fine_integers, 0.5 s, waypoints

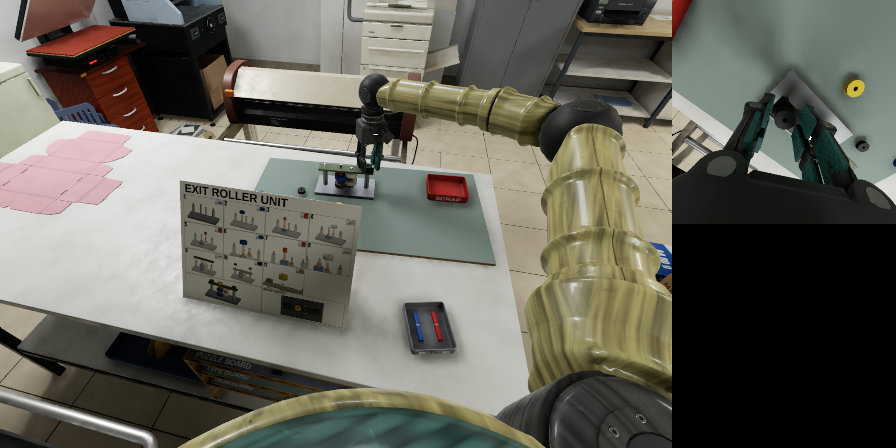R 860 -478 121, 0 0 -100, 9 100 0, 35. Base. Head -24 46. Camera 124 -34 720, 64 -28 -72, -41 -91 0
86001,-47760,12075,-1356,-31361,-29,3476,0,0,0,-4215,7989

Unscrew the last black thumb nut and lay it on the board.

85962,-47671,12084,-16212,-26880,-47,3479,3,0,6,-4199,7985
